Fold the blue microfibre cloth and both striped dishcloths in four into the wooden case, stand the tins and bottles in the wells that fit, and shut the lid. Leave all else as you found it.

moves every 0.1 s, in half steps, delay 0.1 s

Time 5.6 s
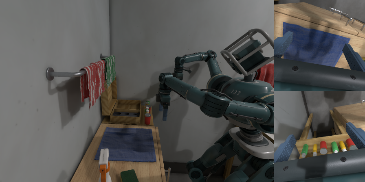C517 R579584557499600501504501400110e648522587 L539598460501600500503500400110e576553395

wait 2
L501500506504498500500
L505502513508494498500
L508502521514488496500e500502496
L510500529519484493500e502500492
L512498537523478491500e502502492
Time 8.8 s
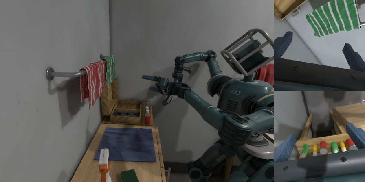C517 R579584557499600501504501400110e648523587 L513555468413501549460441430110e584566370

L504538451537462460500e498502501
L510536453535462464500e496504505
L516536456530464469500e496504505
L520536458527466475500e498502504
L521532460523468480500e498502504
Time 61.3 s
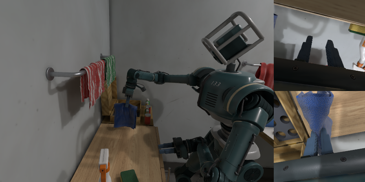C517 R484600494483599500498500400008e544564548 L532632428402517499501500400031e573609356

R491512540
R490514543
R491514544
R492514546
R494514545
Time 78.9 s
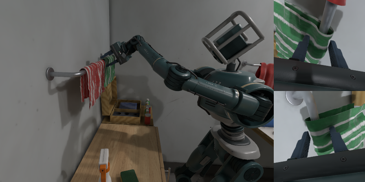C517 R455526520413550503550587499043e550543556 L454526474416549523450413501043e540531406

hold
hold
hold
hold
R500500500498500501497 L500500500500500500497
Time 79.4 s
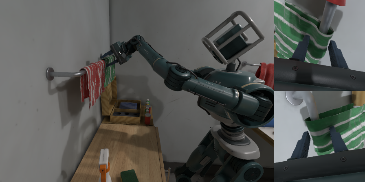C517 R455526520413550503550587499043e550543556 L454526474416549523450413501043e540531406

hold
L500500500500500500497
R500500500500500500497
hold
R500500500502500499497
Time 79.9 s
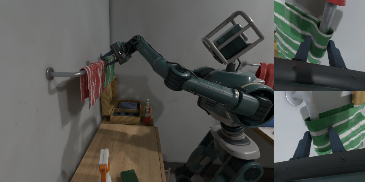C517 R455526520413550502550587499037e550543556 L454526474416549523450413501037e540531406

L500500500500500500497
R500500500500500500497
L500500500500500500497
R500500500500500500497
L500500500500500500497
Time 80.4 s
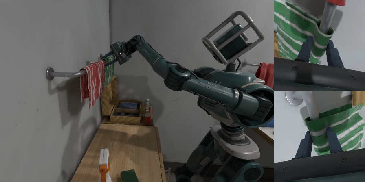C517 R455526520413550503550587499028e550543556 L454526474416549523450414501031e540531406

hold
R500500500500500500497 L500500500500500500497
hold
R500500500500500500497 L500500500500500500497
hold
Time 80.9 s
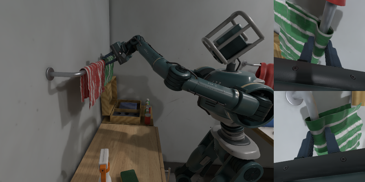C517 R455526520413550503550587499022e550543556 L454526474416549523450414501022e540531406

R500500500500500500497 L500500500500500500497
hold
R500502500500500500497 L500500500500500500497
hold
R500502500500500500491 L500500500500500500491
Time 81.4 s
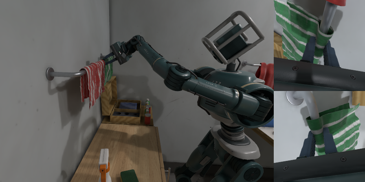C517 R455526520413550503549587499018e550543556 L454526474416549523450414501019e540531406

R500502500500500500497 L500500500501500502497
hold
hold
R500502500499500498496 L500500500499500498496
R500502500499500498508 L500500500499500498508
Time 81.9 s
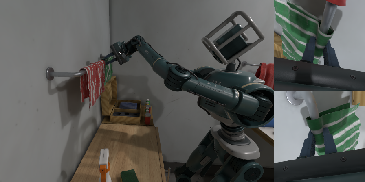C517 R455526520413549502549587498018e550543556 L454526474416549523450413501019e540531406

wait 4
L502498499
R503500501
L503498501
R504500500 L504496500
hold
R507498500e505492504 L504496500
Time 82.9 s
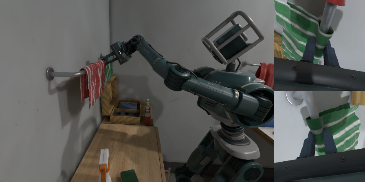C517 R455526520413550502550587498018e550543556 L454526474416549523450414502019e540531406

L504496500
R507498500 L504496500
L504496500
R504500500 L504496500
R504498500 L505496501
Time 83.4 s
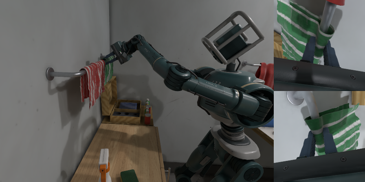C517 R456525520413550502550587498018e551542557 L455525474416549523450414502019e540531405

R507498500 L505496501
L504496500
R503500501500500500508 L504496500
R502500499
R504500500502500499508 L503498501
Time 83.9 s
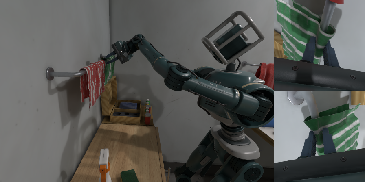C517 R457525520413550502550587498015e551542557 L456525474416549523450414502018e540530405

hold
R502498499500500500497 L502498499501500502508
R502498499 L502498499
R502498499500500500497 L500498500500498500508
R503498501 L500498500
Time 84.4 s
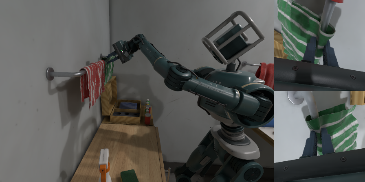C517 R458524519413550503550587499007e551542558 L457524474416549523450413501015e540530404

R503498501500500500497 L502498499498500501508
hold
R500500500 L500502500500500500497
L501502502
R500500500 L503500501500500500497
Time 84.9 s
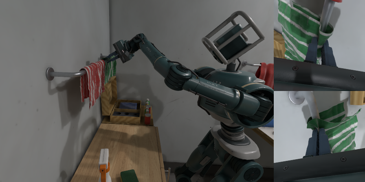C517 R459524520413550503550587499002e551541558 L458524474416549523450413501010e540530404

R502500499
R503498501 L502498499500500500497
hold
R500500500
hold
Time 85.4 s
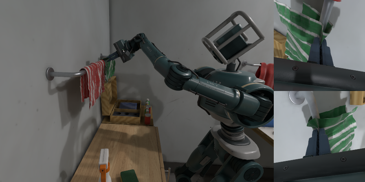C517 R459523520413550503550587499002e552541558 L458523474415548523451413501003e540530404

hold
L500502500500500500508
hold
hold
hold
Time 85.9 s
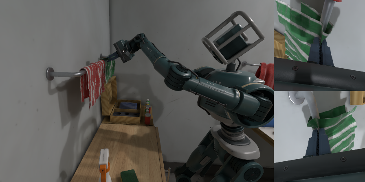C517 R459524519413550503550587499002e552541558 L458523474415548523451413501003e540530404

hold
hold
hold
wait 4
R504494500 L504494500500500500490
R510486501 L510488501
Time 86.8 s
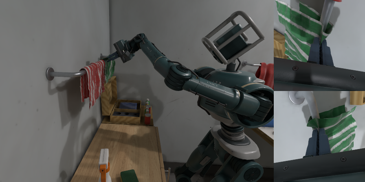C517 R460523519413550503550587499002e552541558 L459523474415548523451413501003e540530404

R514482501499498503500 L514482501
R518480499 L518480499
R521478500 L521478500501500502500
R523478500 L522478499
R524478502499500503500 L525478499499502503500
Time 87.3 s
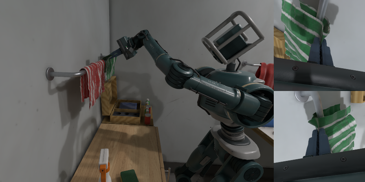C517 R465518519413549502549587499002e553539559 L464518474415548523451413501003e541527402

R526476501 L528476500499502503500e506482487
R530476499499500503500 L530476499502500503500
R534478499500500504500 L532478500502500503500
R535478501500500504500 L535478501500500504500
R537478500500500504500 L537476500499500505500
